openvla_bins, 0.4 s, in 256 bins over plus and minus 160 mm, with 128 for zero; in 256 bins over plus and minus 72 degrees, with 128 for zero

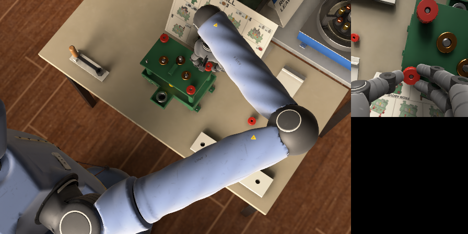R 123 -187 1641, 4 28 96, -89 -43 16, 20, tips 0 -21 175, 15 21 177, -15 20 177. Base. Camera 2509, -5 -27 -96

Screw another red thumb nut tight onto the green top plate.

128 129 128 131 149 199 8 128 128 128 128 128 128 128 128 128 128 128 128
